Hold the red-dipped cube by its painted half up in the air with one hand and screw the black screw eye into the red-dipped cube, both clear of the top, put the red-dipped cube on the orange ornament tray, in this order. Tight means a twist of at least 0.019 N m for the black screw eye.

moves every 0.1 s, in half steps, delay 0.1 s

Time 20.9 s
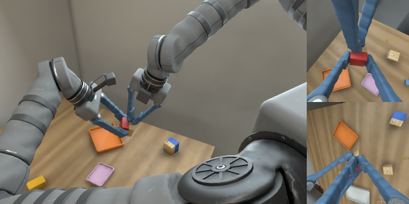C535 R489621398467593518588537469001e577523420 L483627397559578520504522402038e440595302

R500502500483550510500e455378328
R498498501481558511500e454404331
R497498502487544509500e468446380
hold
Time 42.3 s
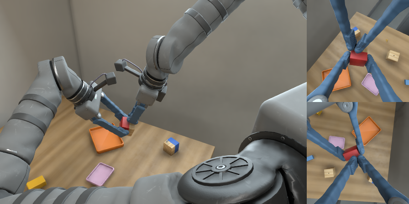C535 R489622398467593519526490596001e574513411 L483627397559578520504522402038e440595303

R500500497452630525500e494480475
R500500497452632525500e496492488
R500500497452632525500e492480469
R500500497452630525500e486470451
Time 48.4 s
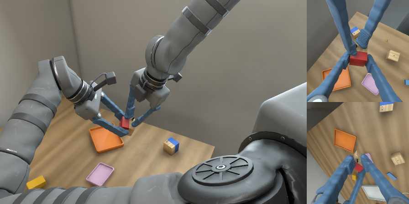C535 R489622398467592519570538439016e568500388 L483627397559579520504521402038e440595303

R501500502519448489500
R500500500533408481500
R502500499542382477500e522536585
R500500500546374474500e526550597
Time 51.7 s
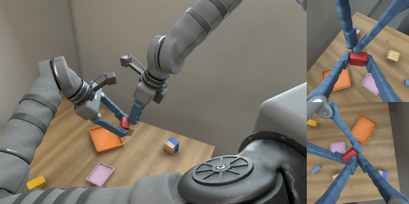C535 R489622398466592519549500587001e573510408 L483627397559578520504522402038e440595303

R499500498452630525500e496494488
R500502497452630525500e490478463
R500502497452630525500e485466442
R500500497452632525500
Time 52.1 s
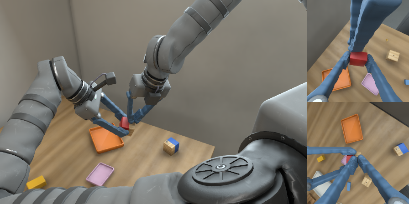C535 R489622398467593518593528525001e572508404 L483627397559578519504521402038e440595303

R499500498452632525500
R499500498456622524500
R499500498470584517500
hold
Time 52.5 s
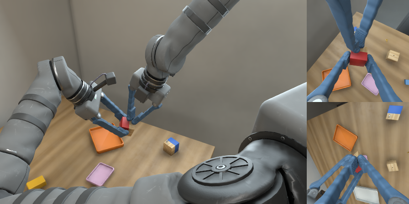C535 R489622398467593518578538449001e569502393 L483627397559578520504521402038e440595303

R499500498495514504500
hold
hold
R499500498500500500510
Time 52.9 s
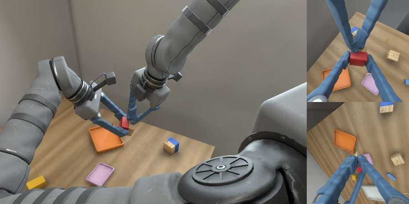C535 R489622398467592519570537439001e568501389 L483627397559579520504522402038e440595303

hold
hold
hold
hold
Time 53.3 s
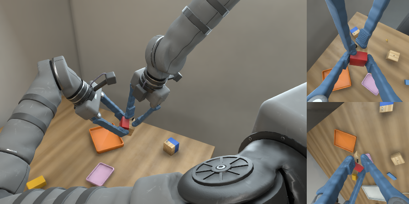C535 R489622398467593519570537439016e568501389 L483627397559579520504522402038e440595303

hold
hold
hold
R500500500500500500484
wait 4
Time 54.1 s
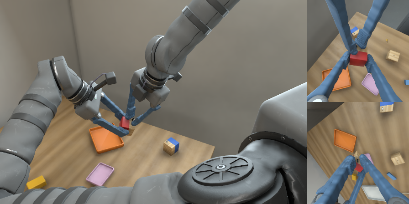C535 R489622398467593519570537439002e568501389 L483627397559578520504521402038e440595303

hold
hold
hold
R500500500500500500510
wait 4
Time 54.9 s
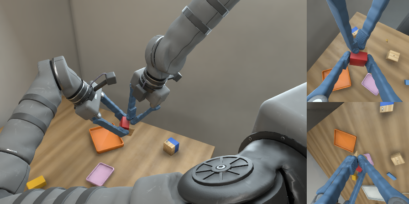C535 R489622398467592519570537439009e568501389 L483627397559579520504521402038e440595303

hold
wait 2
R502500499516456491500
R502500499530414483500
R500500500542382477500
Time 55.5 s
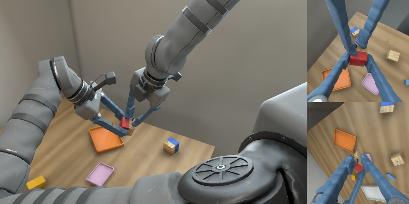C535 R489622398467593519574538444016e568501390 L483627397559578520504521402038e440595303

R500500500546372474500e524546591
R498500501548370475500e523552590
R500500503547370476500e521550576
R500500503547370476500e516544560
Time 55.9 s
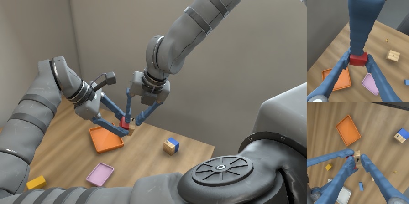C535 R489622398467593518594530516016e572508404 L483627397559579520504522402038e440595303

R500500500547370473500
R500500500547370473500
R500500500548370475500
R500500500547370476500
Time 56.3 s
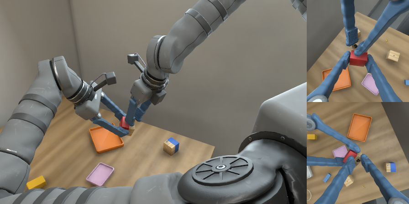C535 R489622398467593518556504583016e574515413 L483627397559579520504521402038e440595303

R500500500544376476500
R500500503532412482500
hold
R500500500508484497500
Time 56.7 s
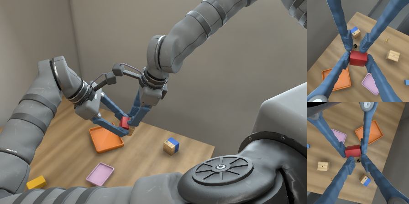C535 R489622398467593518488477597016e576521419 L483627397559579520504521402038e440595303

R500500500503496500484
hold
R500500500
hold
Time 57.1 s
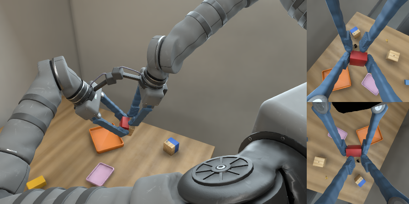C535 R489622398467593519481474595016e576522419 L483627397559579520504521402038e440595303

hold
hold
R502500499497508500500
R502500499483542507500
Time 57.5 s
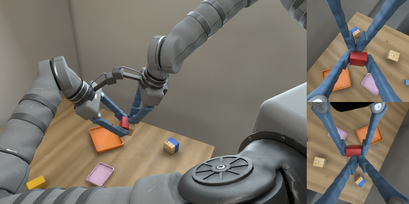C535 R489622398467592519481474595002e576522419 L483627397559578520504522402038e440595303

R499500498470584517500
R499500498459614522500e492464469
R499500498454626526500e490460463
R500500500453630527500e492460461
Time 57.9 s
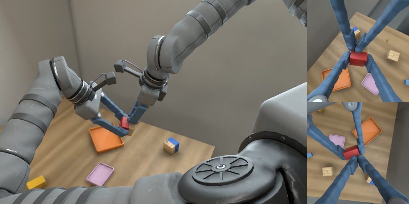C535 R489622398467593519521488597001e575519417 L483627397559578520504521402038e440595303

R502500499452630525500e491462460
R502500499452630525500
R500500500452630525500
R500500500453630527500
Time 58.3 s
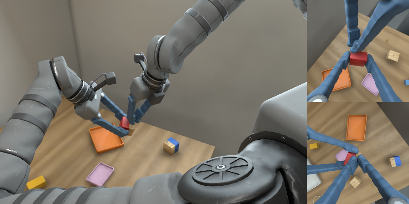C535 R489622398467593518586522546001e573510408 L483627397559578520504521402038e440595303

R500500500456624524510
R502498499468588518500
R502498499483548507500
hold
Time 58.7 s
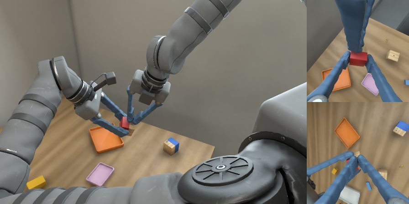C535 R489622398467592518592536484001e572506402 L483627397559578520504521402038e440595303

R500500500
hold
R498500501503492500500
R500500500517456493500
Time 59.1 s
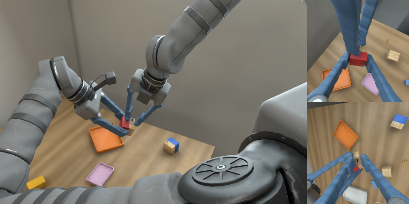C535 R489622398467593518590537475016e571506401 L483627397559579520504522402038e440595303

R500500500530416483500
R500500500541386478500e512532548
R498500501546374474500
R500500500547370476500
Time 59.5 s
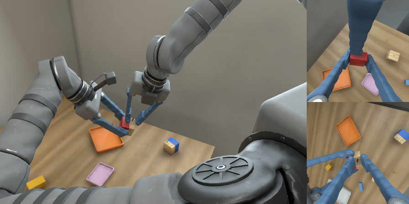C535 R489622398467593518594530516016e573509406 L483627397559579520504522402038e440595303

R500500500548370475500
R501500502548370475500
R500500500547370473500
R500500500547370473500
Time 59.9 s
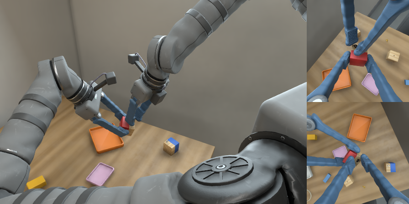C535 R489622398467592518556504583016e575515414 L483627397559579520504521402038e440595303

R500500500547370473500
R500500500548370475500e506532525
R500500500544376476500e505528521
R500500500532412482500
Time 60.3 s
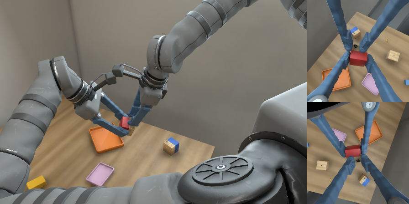C535 R489622398467593519482475595016e576522420 L483627397559579520504521402038e440595303

hold
hold
R500500500502496499484
hold
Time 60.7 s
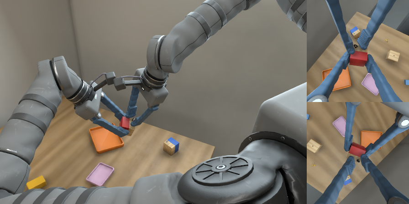C535 R489622398467593518446466577016e577524421 L483627397559579520504521402038e440595303

hold
hold
hold
hold
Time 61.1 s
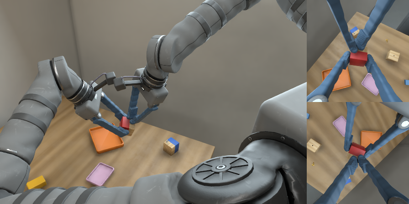C535 R489621398467593518445466576002e577524421 L483627397559579520504521402038e440595303

R500500500497506502500
R500500500484542509500
R500500500470584517500
R500500500459614522500
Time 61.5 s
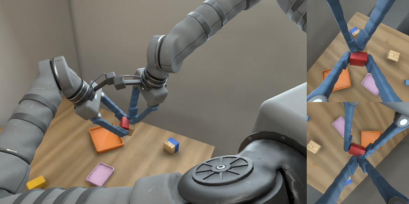C535 R489622398467593518451467581001e577524421 L483627397559579520504521402038e440595303

R500500500454626526500
R500500500454630526500
R502502499453630524500e491462464
R500500497452630525500
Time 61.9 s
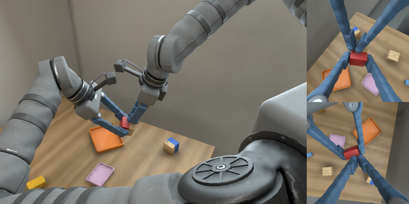C535 R489622398467593518520488597001e576519417 L483627397559579520504521402038e440595303

R502500499453630527500
R502500499453630527500
R499500498456624524500
R499500498467588516500
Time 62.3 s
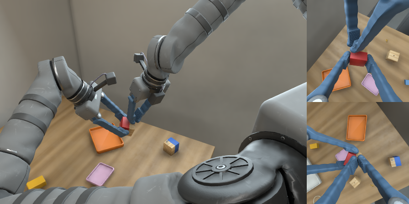C535 R489622398467592518581519555001e574512411 L483627397559578520504521402038e440595303

R499500498481548508500
hold
R502500499498504501500
hold
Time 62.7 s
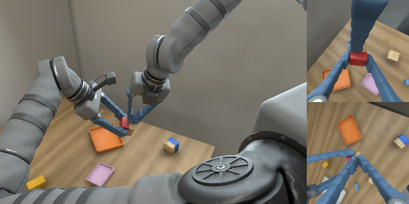C535 R489622398467593518594530516001e573510407 L483627397559579520504521402038e440595303

hold
hold
R499500498500498500510
hold
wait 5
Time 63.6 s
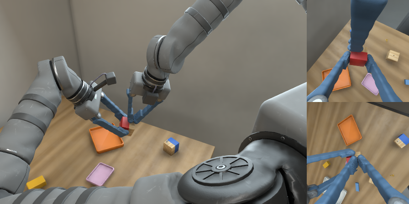C535 R489622398467592518594531516001e573509407 L483627397559579520504521402038e440595303

hold
hold
hold
R501500502509478496500
R500500500523436488500
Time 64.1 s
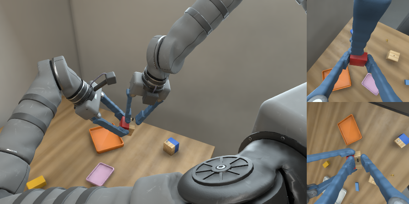C535 R489622398467593518594531516016e573509407 L483627397559579520504522402038e440595303

R500500500538400480500e508526531
R500500500544378476500e508534539
R500500500547372473500e510534537
R500502500547370473500e510538537
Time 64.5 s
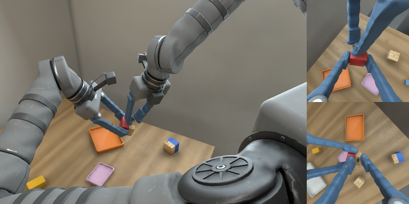C535 R489622398467592518577515562016e574513412 L483627397559578520504521402038e440595303

R500500500548370475500e507536534
R500500500548370475500e508536531
R500500500548370475500e508534529
R498500501547370473500e507534527
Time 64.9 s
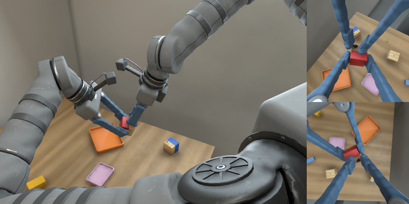C535 R489622398467593519511484598016e576519418 L483627397559579520504521402038e440595303

R500500500547368473500e506532525
R501500502548368475500e506532523
R500500500539392479500
R500500500525434487500
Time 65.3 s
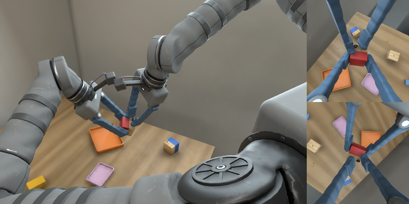C535 R489622398467593518438464570016e577525422 L483627397559579520504521402038e440595303

hold
hold
R500500500500498500484
hold
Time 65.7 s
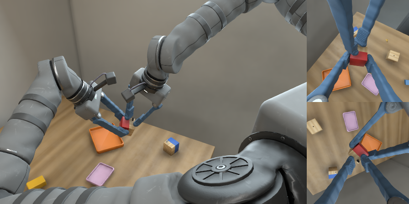C535 R489622398467593519419462545016e577527423 L483627397559579520504521402038e440595303

hold
hold
hold
hold
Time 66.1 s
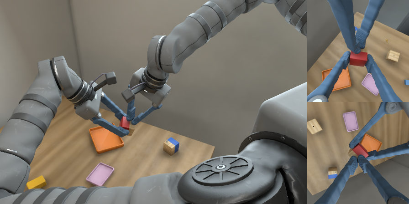C535 R489622398467593518419462545002e577527423 L483627397559579520504521402038e440595303

R501500502494518505500
R501500502483550510500
R501500502472578515500
R500500500466594517500
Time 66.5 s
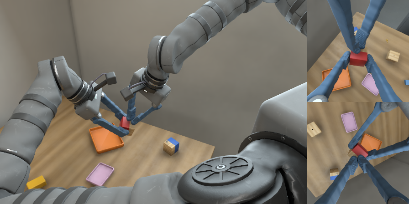C535 R489622398466592518425462554001e577527423 L483627397559579520504521402038e440595303

R500502500469582515500
R502502499480552510500
R502500499491524504500
hold
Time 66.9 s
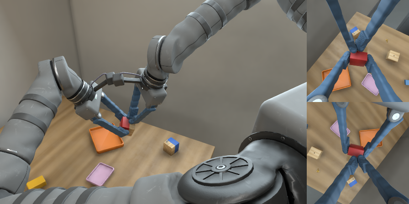C535 R489622398467592518461469587001e577524421 L483627397559579520504521402038e440595303

hold
hold
R500500500497512502500
R500500500491524504500
